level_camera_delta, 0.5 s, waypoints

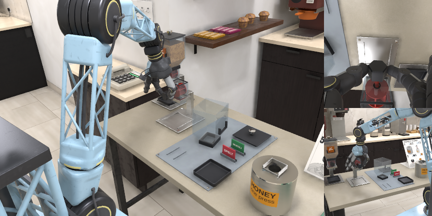R -18 528 1133, 17 97 15, -65 -1 76, 34, tips 0 -30 175, 30 106 172, 0 27 177, -30 95 176. Base. Camera 697, -3 47 88, 100 6 0

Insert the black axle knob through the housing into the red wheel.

R509500508500500500485t500513496i500502499m500480494r500500500 B500500500
